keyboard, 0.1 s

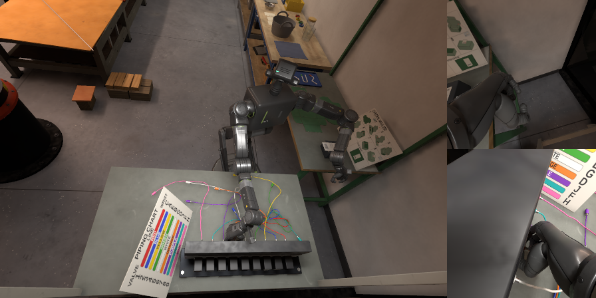R 238 1165 206, 23 91 -34, -97 24 0, 2, tips 17 34 106, 18 58 108, 7 44 65, -10 41 58, -21 40 53. L 906 1093 570, -7 93 -36, -99 -12 -12, 14, tips 17 -27 106, 17 -68 108, 6 -44 74, -10 -41 66, -21 -39 60. Base. Camera 2057, 12 81 57, 99 -15 0

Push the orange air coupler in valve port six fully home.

R> d1 x2 middle 0 1 0 ring 0 1 -2
